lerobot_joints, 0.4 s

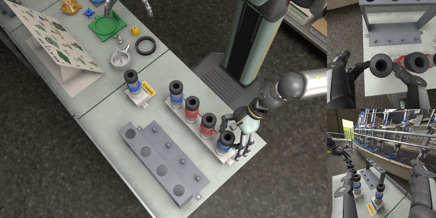R joints 4 29 22 137 -66 -2 143, 499 -149 399, 62 78 -7, 77 -60 21, 126, tips 0 -75 145, 23 74 147, 0 74 147, -23 74 147. L joints 111 86 -117 127 -56 -19 -153, 505 374 209, 52 -8 -85, -15 -99 0, 45, tips 0 31 144, 23 -78 145, 0 -31 147, -23 -78 145. Torso joints 832. Base. Camera 833 502 1256, -20 -32 -93, -76 65 -6
{"right_j1.pos": 4.2, "right_j2.pos": 28.8, "right_j3.pos": 22.0, "right_j4.pos": 137.2, "right_j5.pos": -66.3, "right_j6.pos": -1.8, "right_j7.pos": 143.2, "right_grip.pos": 100, "right_thumb_x.pos": 0.0, "right_thumb_y.pos": -75.3, "right_thumb_z.pos": 145.1, "right_index_x.pos": 23.0, "right_index_y.pos": 73.6, "right_index_z.pos": 146.7, "right_middle_x.pos": 0.0, "right_middle_y.pos": 73.6, "right_middle_z.pos": 146.7, "right_ring_x.pos": -23.0, "right_ring_y.pos": 73.6, "right_ring_z.pos": 146.7, "left_j1.pos": 110.8, "left_j2.pos": 85.7, "left_j3.pos": -117.3, "left_j4.pos": 127.3, "left_j5.pos": -55.7, "left_j6.pos": -18.9, "left_j7.pos": -153.0, "left_grip.pos": 36, "left_thumb_x.pos": 0.0, "left_thumb_y.pos": 31.5, "left_thumb_z.pos": 144.5, "left_index_x.pos": 23.0, "left_index_y.pos": -78.1, "left_index_z.pos": 144.8, "left_middle_x.pos": 0.0, "left_middle_y.pos": -31.1, "left_middle_z.pos": 146.8, "left_ring_x.pos": -23.0, "left_ring_y.pos": -78.1, "left_ring_z.pos": 144.8, "t1.pos": 831.6, "forward.pos": 0.0, "left.pos": 0.0, "turn_left.pos": 0.0}

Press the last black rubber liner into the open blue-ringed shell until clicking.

{"right_j1.pos": 4.2, "right_j2.pos": 28.8, "right_j3.pos": 21.9, "right_j4.pos": 137.1, "right_j5.pos": -66.3, "right_j6.pos": -1.8, "right_j7.pos": 143.1, "right_grip.pos": 100, "right_thumb_x.pos": 0.0, "right_thumb_y.pos": -75.3, "right_thumb_z.pos": 145.1, "right_index_x.pos": 23.0, "right_index_y.pos": 73.6, "right_index_z.pos": 146.8, "right_middle_x.pos": 0.0, "right_middle_y.pos": 73.6, "right_middle_z.pos": 146.8, "right_ring_x.pos": -23.0, "right_ring_y.pos": 73.6, "right_ring_z.pos": 146.8, "left_j1.pos": 109.4, "left_j2.pos": 85.5, "left_j3.pos": -118.0, "left_j4.pos": 126.8, "left_j5.pos": -53.6, "left_j6.pos": -19.7, "left_j7.pos": -154.0, "left_grip.pos": 37, "left_thumb_x.pos": 0.0, "left_thumb_y.pos": 32.6, "left_thumb_z.pos": 144.5, "left_index_x.pos": 23.0, "left_index_y.pos": -77.7, "left_index_z.pos": 145.0, "left_middle_x.pos": 0.0, "left_middle_y.pos": -32.3, "left_middle_z.pos": 146.8, "left_ring_x.pos": -23.0, "left_ring_y.pos": -77.7, "left_ring_z.pos": 144.9, "t1.pos": 831.7, "forward.pos": 0.0, "left.pos": 0.0, "turn_left.pos": 0.0}
